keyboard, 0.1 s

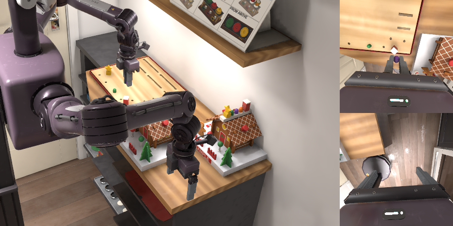R 88 977 977, 0 100 0, 48 0 -88, 110. L -113 1030 1601, 1 100 0, 53 0 -85, 14. Base. Camera 1169, 3 59 80, 100 -6 0

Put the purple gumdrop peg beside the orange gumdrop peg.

L> d13 r8 s19 x14
